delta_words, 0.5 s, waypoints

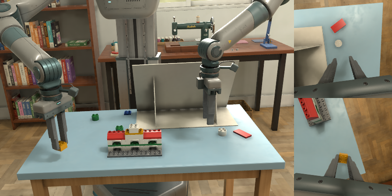R -322 493 895, 0 100 0, -46 0 -89, 31. L 207 477 1009, -1 100 0, 8 0 -100, 46. Base. Camera 557, -2 36 93, 100 5 0

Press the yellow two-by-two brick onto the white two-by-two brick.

R right 118 up 60 away 18 ccw 13 close 31 L right 59 down 29 away 18 ccw 1 tipright 1 B500500500
